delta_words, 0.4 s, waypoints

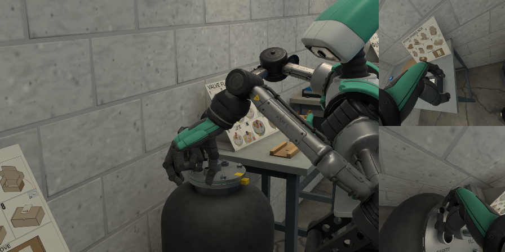R -3 536 1426, 0 100 0, -51 0 86, 13, tips 17 27 106, 17 67 108, 7 43 74, -10 40 66, -21 40 59. L 0 336 850, 1 100 1, 98 -1 -17, 44, tips 15 -17 125, 24 -76 125, 6 -77 125, -10 -40 66, -22 -39 60. Base. Camera 567, -1 26 97, 100 3 0

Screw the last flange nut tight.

R up 1 tipaway 0 close 7t500505500i501493500m500500499r500500500l500500500 L right 1 tipaway 0 close 1t500500500r500500500l500500499 B500500500
